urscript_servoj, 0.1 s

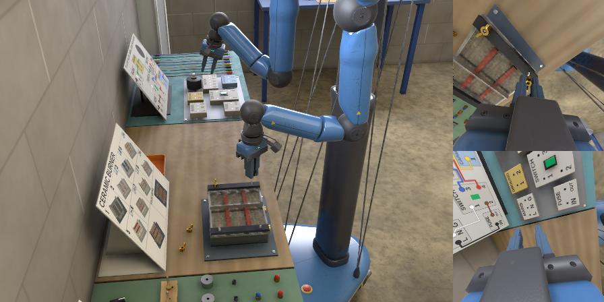R joints 55 -8 134 0 -109 62, 272 -487 1051, 18 -24 -95, -87 41 -26, 29. L joints -16 -12 122 0 -110 -52, 341 139 955, 0 0 -100, -93 -37 0, 13. Torso joints 804. Base. Camera 826 1230 1841, -29 -78 -56, -93 36 -2
servoj([0.9590, -0.1322, 2.3455, 0.0057, -1.9102, 1.0780]) # right
rq_move(176) # right
servoj([-0.2831, -0.2109, 2.1271, 0.0012, -1.9162, -0.9050]) # left
rq_move(220) # left
set_torso([0.804])
set_base([0.000, 0.000, 0.0000])

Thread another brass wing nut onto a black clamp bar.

servoj([-0.2882, -0.2113, 2.1203, 0.0012, -1.9089, -0.9000]) # left
rq_move(254) # left
set_base([0.000, 0.000, 0.0002])
